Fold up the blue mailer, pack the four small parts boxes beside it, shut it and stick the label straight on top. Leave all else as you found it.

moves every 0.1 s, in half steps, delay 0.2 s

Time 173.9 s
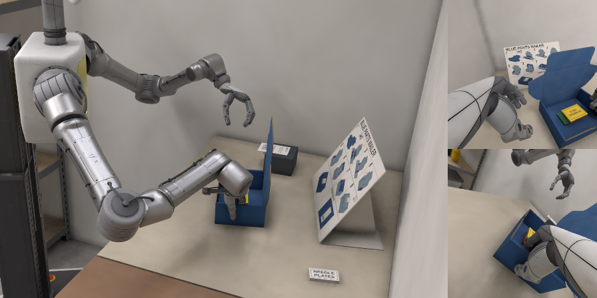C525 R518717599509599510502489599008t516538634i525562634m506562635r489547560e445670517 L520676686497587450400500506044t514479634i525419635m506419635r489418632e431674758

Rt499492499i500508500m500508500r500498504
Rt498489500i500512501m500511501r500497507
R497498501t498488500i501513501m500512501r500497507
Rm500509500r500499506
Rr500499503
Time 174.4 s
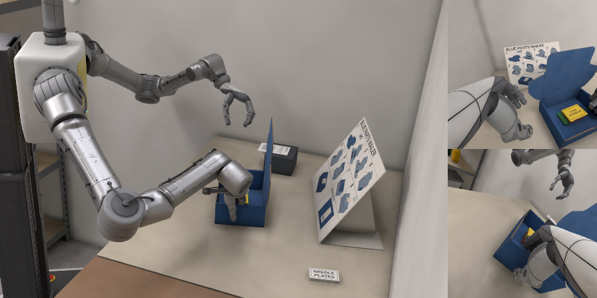C525 R518717599509599510502489599031t515527634i525575635m506573635r489544567e445670517 L520676686497587450400500506044t514479634i525419635m506419635r489418632e431674758

Ri500501500r500500503
Rr500500503
Rr500500504
hold
R497492501r500500503
R497470501
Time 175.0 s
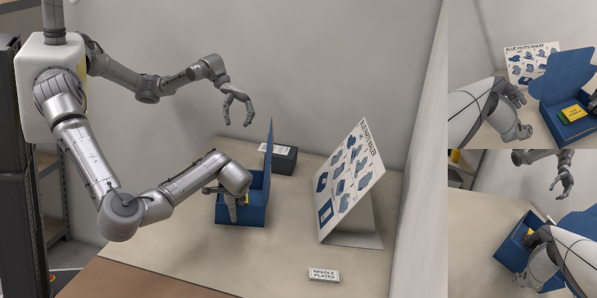C525 R517717599510599510502489599040t514523634i526579635m506579635r489543571e445670516 L520676686497587450400500507044t514479634i525419635m506419635r489418632e431674758

R499446502
R499432502r500500499
R497432501
R497432501
R498442499r500500499
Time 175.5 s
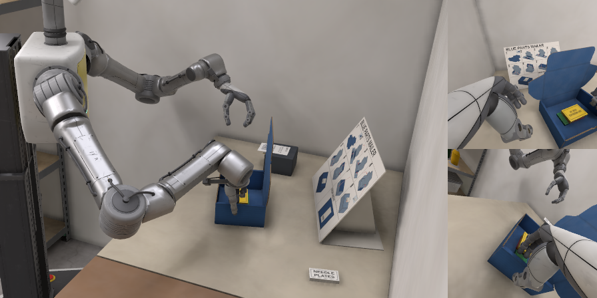C525 R517704599510599510502489599040t514523634i526579635m506579635r489543572e447664514 L520676686497586450400500506044t514479634i525419635m506419635r489418632e431674758

R497466501
hold
hold
hold
hold
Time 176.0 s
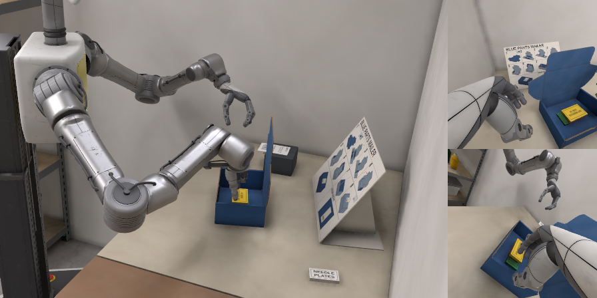C525 R517697599509599510502489599040t514523634i526579635m506579635r489543571e449661513 L520676686497587450400500506044t514479634i525419635m506419635r489418632e431674758

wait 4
Rt499495501i500507502m500503501r500500502
Rt497484502i500515502m500513502r500497517
Rt496474500i499526500m500525501r498518548
Rt496473498i499525498m500525500r497554556
Ri499515498m500521498r498570539
Ri500508498r501553512
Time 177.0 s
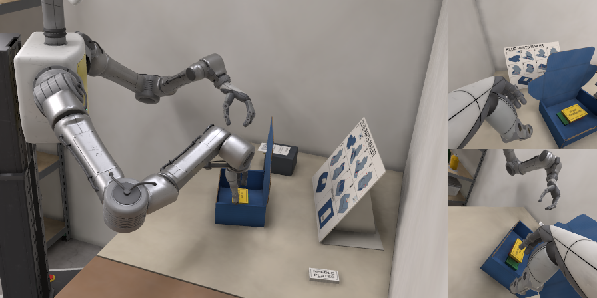C525 R517697599509599510502489599095t509495634i525608636m507604636r487574628e449661513 L520676686497587450400500506044t514479634i525419635m506419635r489418632e431674758

Rm500506499r502520499
Rr502507499
R497498492500504500500t500502501i500498501m500499501r501500500
R494496471500518500500t500507502i500494502m500497501
R491492449500530500500t500502500i500497500m500497500
